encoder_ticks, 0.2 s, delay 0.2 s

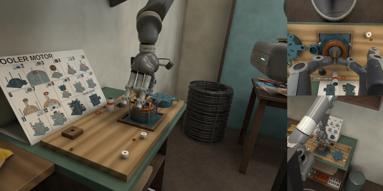R joints 30 42 29 120 -51 33 -59, 510 -36 123, -1 0 -100, 15 99 0, 11, tips 0 -19 158, 30 105 172, 0 15 161, -30 106 172. Torso joints 885. Camera 305 635 379, 28 -90 -34, -95 -32 6
2385,2530,2374,3413,1472,2422,1378,11,0,-19,158,30,105,172,0,15,161,-30,106,172,885

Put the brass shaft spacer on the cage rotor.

2353,2566,2334,3404,1449,2378,1422,0,0,-16,156,30,110,168,0,11,158,-30,111,167,885
